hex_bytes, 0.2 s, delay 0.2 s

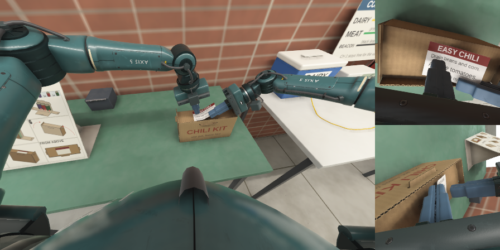R 96 342 365, -82 55 -16, -55 -83 -8, 0. L 36 339 383, 24 96 12, 95 -26 15, 0. Base. Head 2 48. Camera 1288, 0 74 67, 100 0 0

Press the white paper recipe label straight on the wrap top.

7F07BD81B94A7F37F8FEE7F181B851815818825FF2800800800800800
